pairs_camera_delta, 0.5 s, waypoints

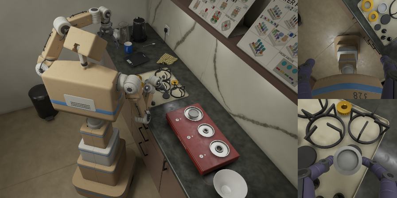R 113 -70 1802, 32 25 91, 79 46 -40, 48, tips 0 -32 146, 0 33 146. L -285 -375 1579, -3 70 72, 97 19 -14, 126, tips 0 75 146, 0 -74 147. Base. Camera 1333, 3 -70 -72

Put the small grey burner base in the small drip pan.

R: position x=+158 y=+48 z=-91 rotation rx=-0.9 ry=+17.0 rz=+17.2 grip=-15 thumb thumb_x=+0 thumb_y=+23 thumb_z=-7 index index_x=+0 index_y=-34 index_z=-11 | L: position x=+0 y=+0 z=+0 rotation rx=+0.1 ry=+0.1 rz=-0.1 | base forward=+0 left=+0 turn_left=+0.0
